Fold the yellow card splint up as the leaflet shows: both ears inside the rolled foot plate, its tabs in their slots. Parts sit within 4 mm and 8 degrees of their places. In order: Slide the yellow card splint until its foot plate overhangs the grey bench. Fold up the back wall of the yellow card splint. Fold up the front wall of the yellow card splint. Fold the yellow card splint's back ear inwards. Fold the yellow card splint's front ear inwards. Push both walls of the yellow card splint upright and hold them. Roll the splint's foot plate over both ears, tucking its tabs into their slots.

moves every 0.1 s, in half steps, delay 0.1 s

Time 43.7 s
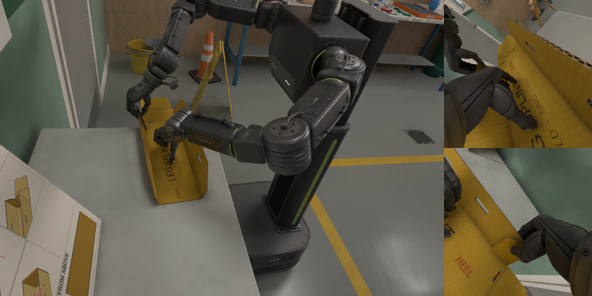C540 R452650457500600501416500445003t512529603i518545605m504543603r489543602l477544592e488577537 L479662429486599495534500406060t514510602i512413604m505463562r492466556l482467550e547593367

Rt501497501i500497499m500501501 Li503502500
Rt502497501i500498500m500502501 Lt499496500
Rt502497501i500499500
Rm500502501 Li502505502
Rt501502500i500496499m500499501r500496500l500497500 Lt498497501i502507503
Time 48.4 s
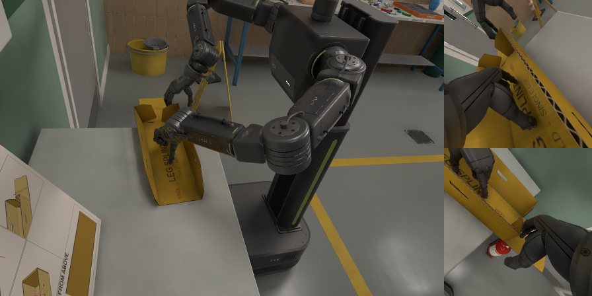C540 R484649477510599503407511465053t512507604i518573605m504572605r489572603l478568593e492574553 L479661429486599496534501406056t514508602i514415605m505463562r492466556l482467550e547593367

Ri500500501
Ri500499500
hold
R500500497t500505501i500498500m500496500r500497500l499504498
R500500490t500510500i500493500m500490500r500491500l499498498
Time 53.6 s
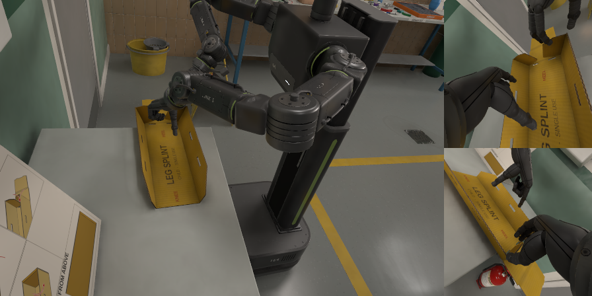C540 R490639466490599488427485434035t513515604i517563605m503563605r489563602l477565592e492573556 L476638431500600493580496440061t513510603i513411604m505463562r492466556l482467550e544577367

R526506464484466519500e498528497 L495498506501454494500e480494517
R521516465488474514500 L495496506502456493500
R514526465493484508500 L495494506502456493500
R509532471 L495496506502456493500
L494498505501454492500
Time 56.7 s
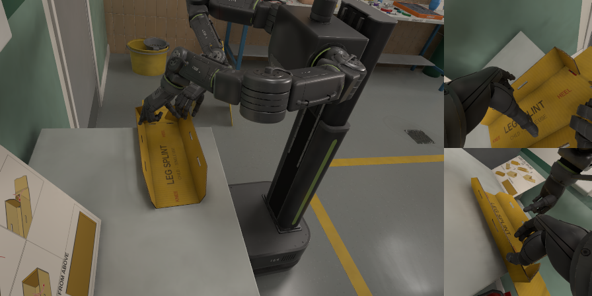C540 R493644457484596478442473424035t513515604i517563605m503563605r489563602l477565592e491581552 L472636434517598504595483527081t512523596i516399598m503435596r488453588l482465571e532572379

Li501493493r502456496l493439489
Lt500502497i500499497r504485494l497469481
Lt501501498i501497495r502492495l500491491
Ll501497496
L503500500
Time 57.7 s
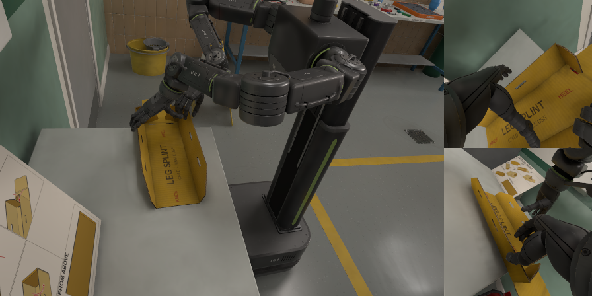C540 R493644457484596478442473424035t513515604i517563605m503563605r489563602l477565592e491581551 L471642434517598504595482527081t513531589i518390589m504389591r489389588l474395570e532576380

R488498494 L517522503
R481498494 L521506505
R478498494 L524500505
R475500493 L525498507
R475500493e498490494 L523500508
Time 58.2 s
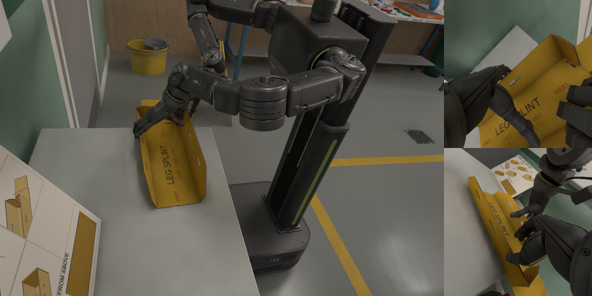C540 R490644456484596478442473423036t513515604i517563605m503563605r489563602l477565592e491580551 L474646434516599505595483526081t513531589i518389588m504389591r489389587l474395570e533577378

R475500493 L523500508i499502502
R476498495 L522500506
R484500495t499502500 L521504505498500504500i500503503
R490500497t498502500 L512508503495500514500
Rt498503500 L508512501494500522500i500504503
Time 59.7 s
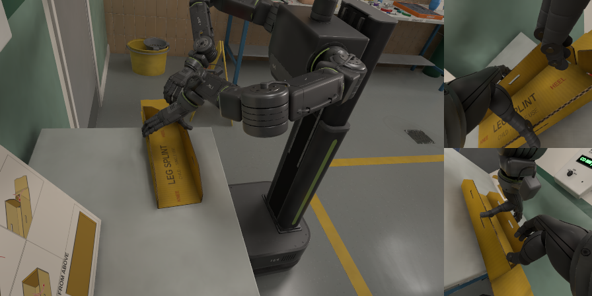C540 R481637467484595472450468419035t512516605i517563605m503563605r489563602l477565592e499574570 L479648435501600500596499527081t513531588i518390590m504389591r489389587l474395570e534580377

R435508607486464508500
R450506581489472505500
R473502544
R492500516498494501500
hold
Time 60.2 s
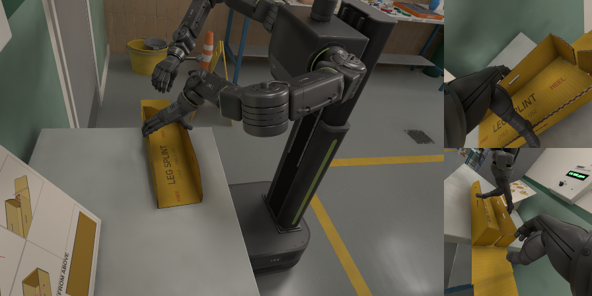C540 R470638484486591462469459414035t512516605i517563605m503563605r489563602l477565592e507572581 L479648436501600500596499527081t512531588i517390590m504389591r489389587l474395570e534580377

Lt500499501
R502500499500500500500t500499500m500501500r500501500l500501500 Lt500499501i500503501
R492512526494492502500t500493500i500506500m500506500r500507500l501505500 Lt500499502
R477530567487480502500t500488500i500512500m500512500r500512500l501509500
R465546602481472504500t500489500l501509500
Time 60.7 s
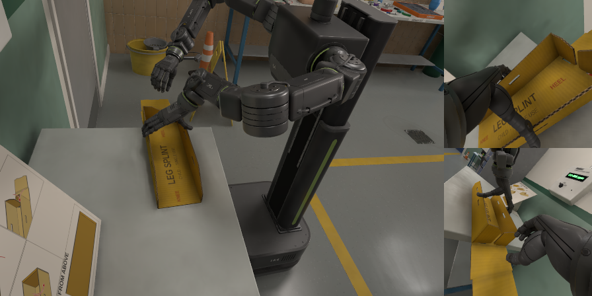C540 R468640488488590458474457414045t512511605i517569606m503569605r489569602l477570592e509574583 L479648435501600500596499526081t513531589i518391590m504389591r489389587l474395570e534579377

R460554618481468504500e526558528 L501502502500500503500e497504500
R462562617478468504500l500504499e510562510 Le496498501
R466570609480468503500e492562489
R468578598477468502500t500499500 Li501501501
R468588585477470502500
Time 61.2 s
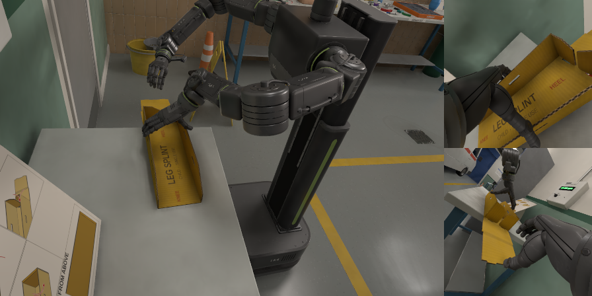C540 R460654512497582442495442418059t512503605i517575605m503575605r489575602l477577591e511587584 L479648436501600500596499527081t512531590i517391590m504389591r489389587l474395570e534579377

R478590558478478501500 Lt501500500
R490588524483488500500 Li501501502
R502576493490496500500
R509566471 Li501500501
R513558461 Li501501501
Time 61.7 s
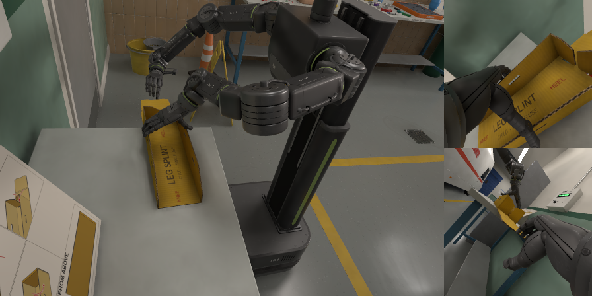C540 R457672518504574433503433426060t512503605i517575605m503575605r489575602l477577591e505604572 L479648436501600500596499527081t512531589i518390590m504389591r489389587l474395570e534579377

R514552458 Lt501500499
R511522465
R508482477
R507448485
R507428485e500444534
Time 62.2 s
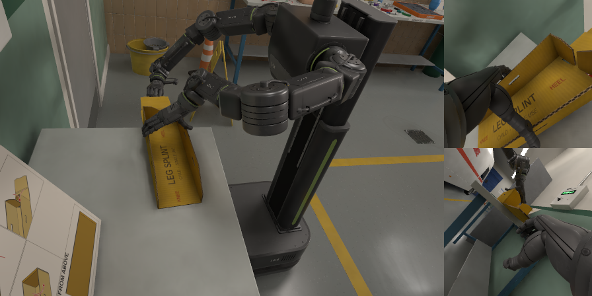C540 R459674512503574433503433426059t512503605i517575605m503575605r489575602l477577591e504605571 L479648436501600500596499527081t512531588i518390590m504389591r489389587l474395570e534579377

R507422480500496500500m501501500e498442528
R506420474500490500500
R506420468500486500500 Lt502500501i500502501
R507422462500484500500
R509424459500484500500
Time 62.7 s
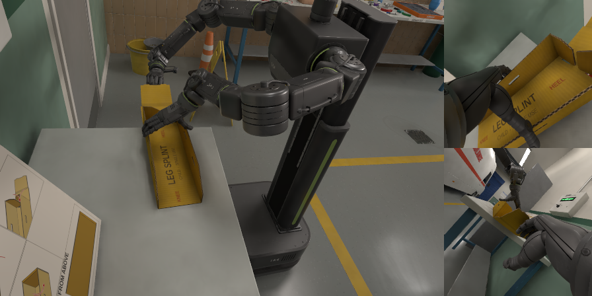C540 R460658506508574433508433426060t512503605i517575605m504575605r489575602l477577591e504594576 L479648436501600500596499527081t512532589i518390590m504389591r489389587l474395570e534579377

R510428453500484500500 Lt502499501
R511432447500484500500
R514438441500484500500
R514446435500484500500
R518454430500486500500m500502501
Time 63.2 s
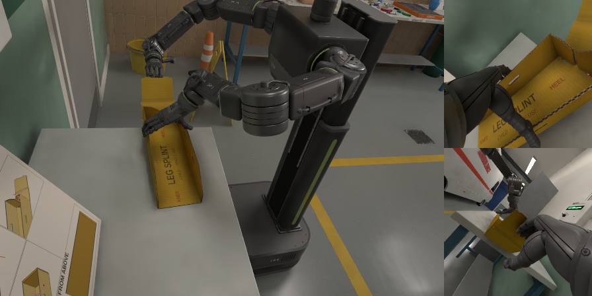C540 R463644495516574435517433428059t512503605i517575605m504575605r489575602l477577591e501587573 L479648436501600500596499526081t513531589i518390590m504389591r489389587l474395570e534579377

R520464426498488501500e477480465
R522474422
R524486421497496500500m500501500
R523496423
R523506429494500499500m500500499
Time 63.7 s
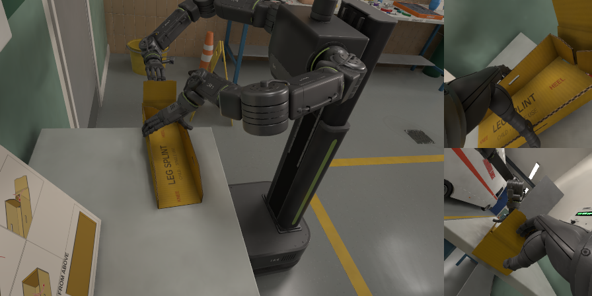C540 R467639478519574435521432429060t512503605i517575605m504576606r489575602l477577591e497585566 L479648436501600500596499526081t513531589i518390590m504389591r489389587l474395570e534579377

R522514435493500498500
R519518444496500498500 Lt501499501
R517520453504500502500
R513518463518500507500
R510518476530500510500
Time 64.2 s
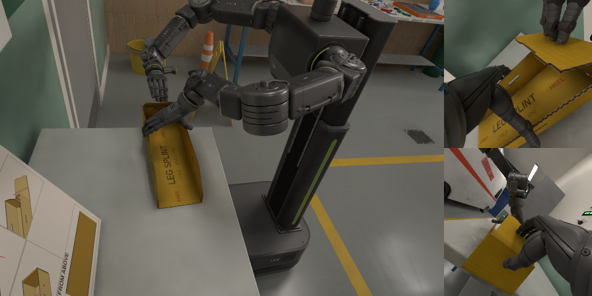C540 R471642467519574436521433429059t512503605i517575605m504575605r489575602l477577591e494588560 L479648436501600500596499526081t513531589i518390590m504389591r489389587l474395570e534579377

R505514484538500512500m499501501
R506514488544500513500
R505512489544500513500
R505510489545500514500
R504512492545500514500e491436450
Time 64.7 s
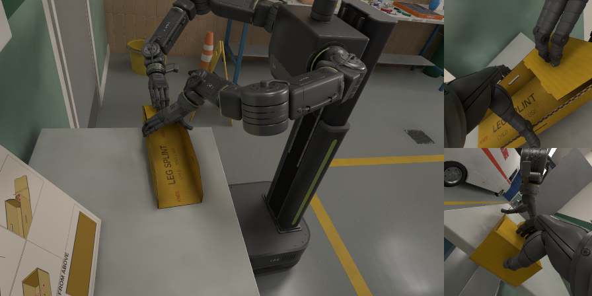C540 R472646464512591461526459412060t512503605i517575605m503576605r489575602l477578591e491575553 L479648436501600500596499526081t513531589i518390590m504389591r489389587l474395570e534579377

R504514492545500514500e492446444 Li499502501
R505516489544500513500m501499500e494450438
R503514488542500514500e496448426
R505510489533500511500i501500500e499458441
Re500476463
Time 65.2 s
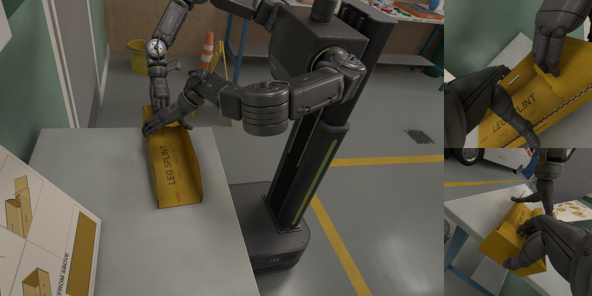C540 R472649463503600492528491405060t512503605i517575605m504576605r489575602l477578591e490564540 L479648435501600500596499526081t513531589i518390590m504389591r489389587l474395570e534579377

R502502499
Rm500499500
Li500501501
Ri500501500m500499500r500498500l500499500
R501510502t500506500i499500500m499500500r500492500l500494501
R501520504503500500500t500511500r500487500l500489501e495524504
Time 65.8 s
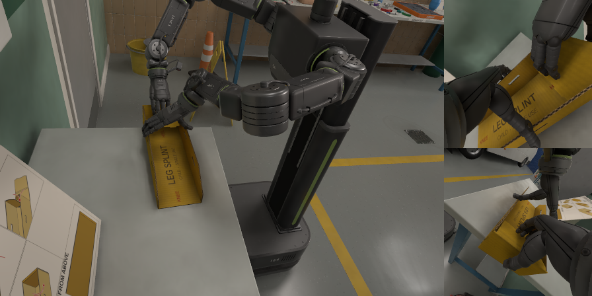C540 R472650463502600494528494404060t512503605i518576605m504576605r489574602l477577591e490563538 L479648435501600500596499526081t513531589i518390589m504389591r489389587l474395570e534579377

R499528506t500511500r500487500l500487500e495530506
R500530507503500500500t500510500r500501500l500489500e495528504
R500526507t500510500l500489500e496524501
R500524507503500500500t500501500i500498500m501499500l499506501e496522498
R499518506t501503499i500496500m501498500l500511500e497522502
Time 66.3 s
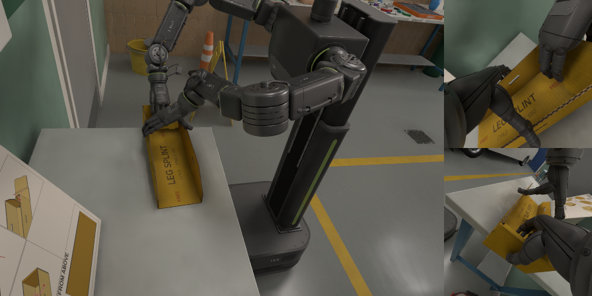C540 R472655464501600496529496404047t512516605i517576605m503576605r489570602l477560592e489568539 L479648436501600500596499526081t513531589i518390589m504389591r489389587l474395570e534579377

R499516506504500502500t501506498i500493500m500495500r501499500l500508499e498518504
R500510507t501505499m500495500r501499500l500504499e499512506
R500508507t500504499e499512506
R499504508503500500500t500505500i500495500m500496500r500499500l500499500e500508503
R499502508t500506499i500495500l500499500
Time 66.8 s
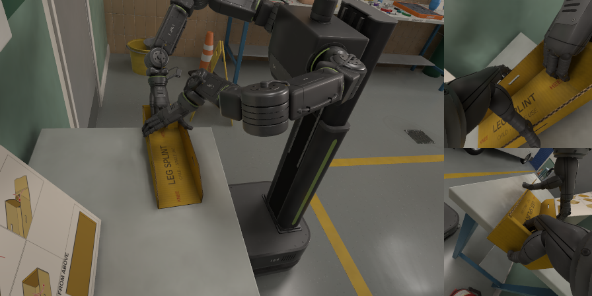C540 R471658465501600498529498404037t513521604i517570605m503571605r490570602l477571592e489570541 L479648435501600500596499526081t513531589i518390589m504389591r489389587l474395570e534579377

R499500508503500500500t500507499i500494500m500496500
R500498507503502500500t500507498i500493499m500496499r500498500l500499500 Li499502501
R499498506t501508498i500492499m500495499e500504503 Li499502502
Rt501508498i500492499m500495499
Rt501509498i500492499r500498500l500499500 L500504500
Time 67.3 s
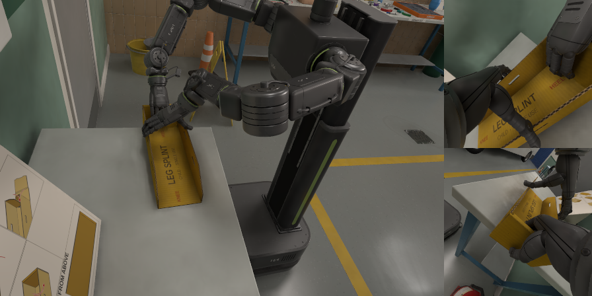C540 R471658467500600500528500404026t513527603i517566605m503567605r490568602l477569592e489570541 L479648436501600500596499526081t513531589i518390590m504389591r489389587l474395570e534579377

R501498502t501510498i500491499m500495500r500498500 Lt500499501
Rt501511497i500490499m500495500r500498500l500499500
Rt501512496i500489498m500494499r500498500l500498500
Rt501514495i500488498m500493498r500498500
Rt501515494r500497500 Li499503501
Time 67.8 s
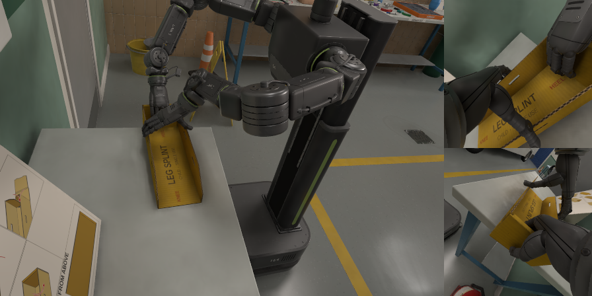C540 R471658467500600500528500404023t513528603i518564605m503565605r490565602l477567592e489570541 L479648436501600500596499526081t513531589i518390590m504389591r489389587l474395570e534579377

Rt502516494i499487498l500498500
Rt502517493r500497500
Rt502518492i499487497m500493498l500498500
Rt502520492i500486497m500493499r500497500l500498500
Rt502520492r500497500
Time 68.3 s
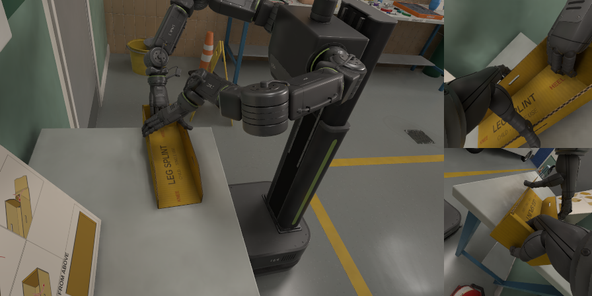C540 R471658467500600500528500404019t513530603i517561605m503562604r490563602l477565592e489571542 L479648436501600500596499526081t513531589i517391590m504389591r489389587l474395570e534579377

Rt503521491i500487497m501494499r500497500l500498500 Li500501501
R503498498494500499500t503523490i500486497m501493499r500497499
R502496499490500497500t503523489i500486496m500493498r500496499l500498500 Li501501501
R503494500488500497500t503524488i499486496
R503494500488500497500t503523488i499486496m500494498l500498500 Lt503499501
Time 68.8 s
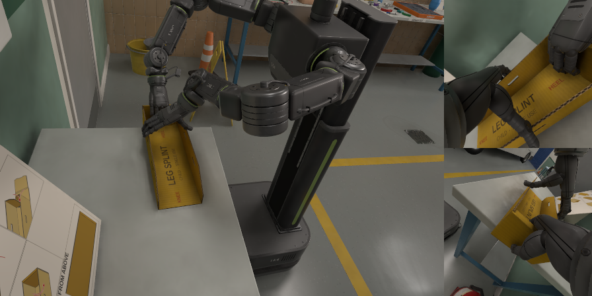C540 R470658467501600496528496404006t513536601i518555604m504556604r490558601l477562592e489573544 L479648435501600500596499526081t511531589i517390590m504389591r489389587l474395570e534579377

Rt503521489i499487496m500494499r500498500l500498500 Li501501501
R502494499494500499500t504523487r500498500 Lt504499501
R502496499t504525485i500486494m500494498r500498500l500498500 Li501501501
Rt505527484i500485494m500493497r500498500 Lt505499501
Rt505528483i500484494r500498500
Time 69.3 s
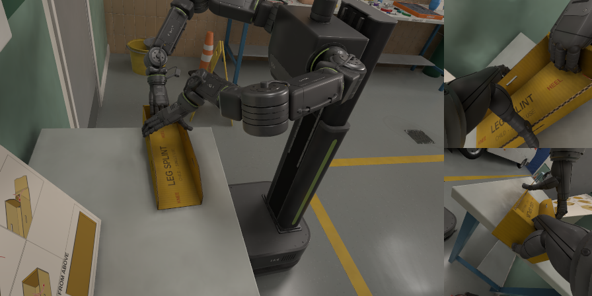C540 R471658467502600492529492404003t513537602i518553604m503553604r490554601l477560591e490574546 L479648435501600500596499526081t512531589i518390589m504389591r489389587l474395570e534579377

Rr500497500l500498500 L500502500
R505496494t504524486i500487495m501494498r500498500 L502502496t505499501
R505496486t503520490i499489496m501495499 L505502489
R510498476t503517492i499491497m501496499 L507502480i500502502
R511498467500500500500t502515493i499492497m500497499 L510502470
R512498462t502514494i500493498m500498499l499500500 L511502465t503499501
R512498462t502514494i500494498r500499500 L511502465
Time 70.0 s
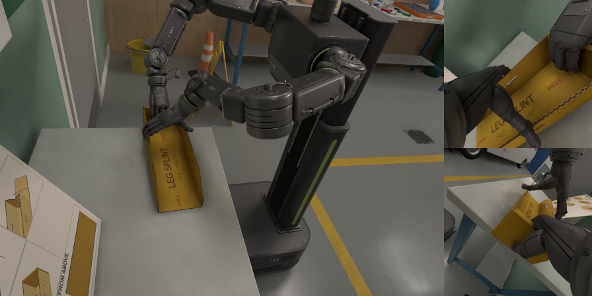C540 R472658463502600493529492405004t513536603i517552604m504553604r490554601l477559592e489574542 L480648432501600500597499526081t514531589i518390590m504389591r489389587l474395570e537579373

R511498467500502500500t502513494i500495498 L510502470
R510500476 L508502477t502499501
R507504485t502513495m500498499l501500500
R504510492500500500500i500496499 Lt501499501
R503514498t502512495 L502502499
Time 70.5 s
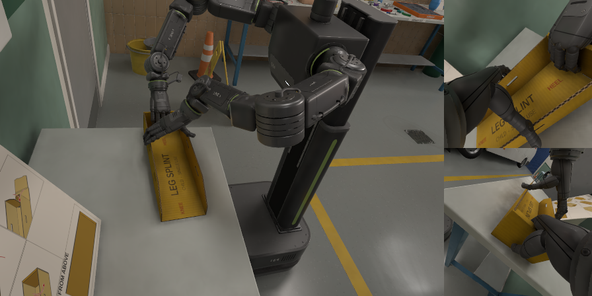C540 R473659458502600493528493404005t513535603i517553604m504553604r490554602l477559591e488574538 L482648426501600500596499526081t514531589i518390590m504389591r489389587l474395570e541579370

R502518499
R502522499t502511496l500501500 Lt501499501
R502526499
R503530500t501512495i500494498l500499500 Lt500499500
R503534500l500499500 Li500502500
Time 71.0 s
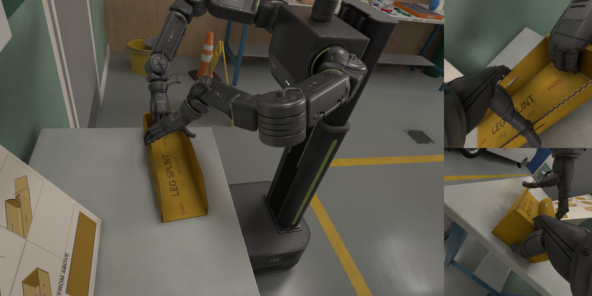C540 R473660458502600493528492404005t513535603i517552604m504553604r490554602l477560591e488576537 L482648426501600500596499526081t514531589i518390590m504389591r489389587l474395570e541579370

Rm500499500
R499500498500500500500 L499500498500500500500t500499501
Rr500499500 Li500501501
L499500498
hold
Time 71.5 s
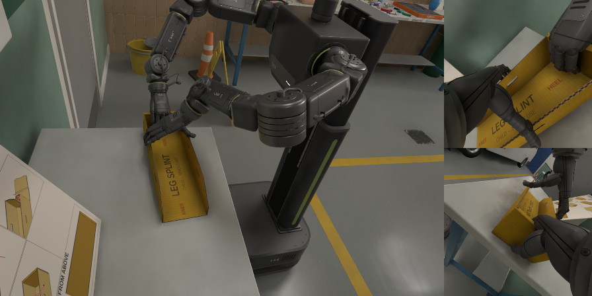C540 R473660457501600493529493404005t513535603i518552604m504553604r490554602l477559592e488575537 L482648426501600500596499527081t513531588i518390589m504389591r489389587l474395570e541579370

hold
R506502501t501507497i500497499
R507502500502502499500t500501500i500499500m500499500r500499500 Lt501499501
R509500499t500499500i500501500m500501500r500501500l500501500
R509496496503500500500t500499500i500502500m500502500r500502500l500502500
R508488494506500501500t501498500i500503500m500503500r500503500l500503500 Li500501502
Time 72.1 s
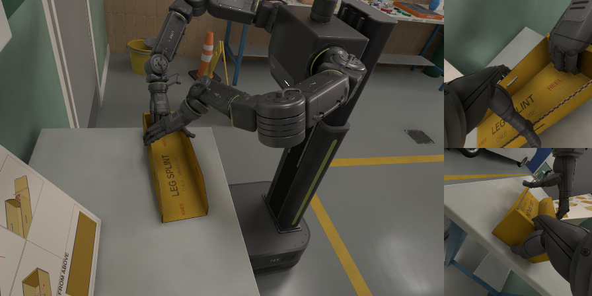C540 R473660457502600494528493404008t512532603i518552604m504553604r490554602l477559591e488574536 L482648426501600500596499526081t514531589i518390589m504389591r489389587l474395570e541579370

R505474494507500502500i500503500m500504500r500504500l500504500 L501498502
R504452495507500502500t501489500i500509501m500509501r500508500l500507500 L501480502
R502434496506500501500t500480500i500515501m500514501r500511500l500513500 L503458500
R502422499506500501500t500475500i500517501m500516501r500515500l500512500 L508436501i500501500e508460497
R503420500506500501500t500484500i500511500m500510500r500510500l500507500 L517424503t499500500i500499499e512438496
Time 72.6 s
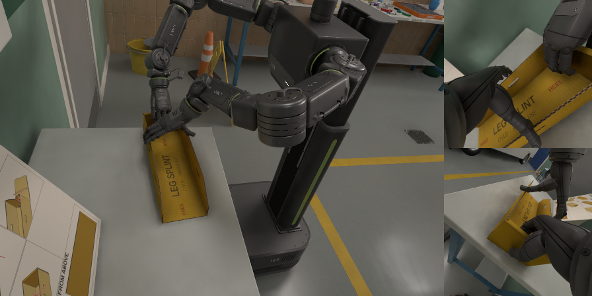C540 R474651456501600498528498404035t513517604i518565605m504566605r490564602l477571592e490564534 L482644426501600500596499526081t514531589i518391591m504389591r489389587l474395570e542576369

R504414505t500493500i500504500m500504500r500506500 L530414503e517418500
R503410510l500499500 L541406502t499501499i500499499e527408500
R505406531 L548400502e539400499
R506404552e526454563 L550404503e543416498
R508404569e530464582 L537432503e532446499
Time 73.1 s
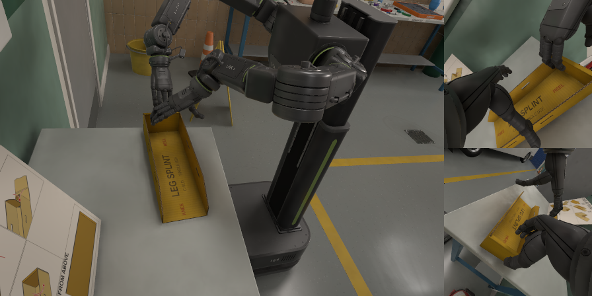C540 R474632459500600500528500404053t513506604i518572605m503572605r490572602l477574592e494551541 L489625426500600500596500526081t513531589i518390590m504389591r489389587l474395570e548557369

R506410570e528482586
R505436551e520494565
Re508502531
hold
hold
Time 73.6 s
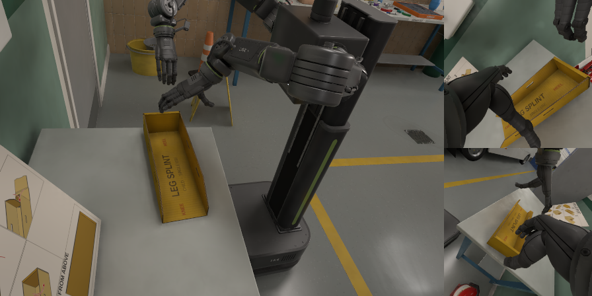C540 R475618470500600500528500404053t513506604i518572605m503572605r490572602l477574592e498548553 L492619427501600500596499526081t513531589i518390590m504389591r489389587l474395569e551554368

hold
hold
hold
L503498500
L503498500
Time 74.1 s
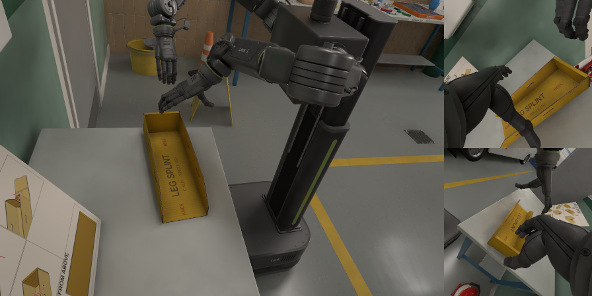C540 R475618470500600500528500404053t513506604i518572605m503572605r490572602l477574592e498548553 L492619426501600500596499526081t513531589i518390590m504389591r489389587l474395569e551554368

hold
hold
hold
hold
hold
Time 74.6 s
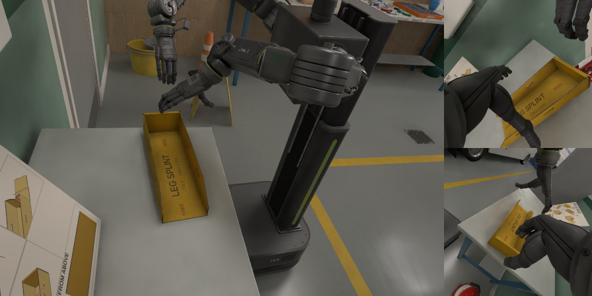C540 R475618470501600500528500404053t513506604i518572605m503572605r490572602l477574592e498548553 L492618426501600500596499526081t513531589i518390590m504389591r489389587l474395570e551554368

done
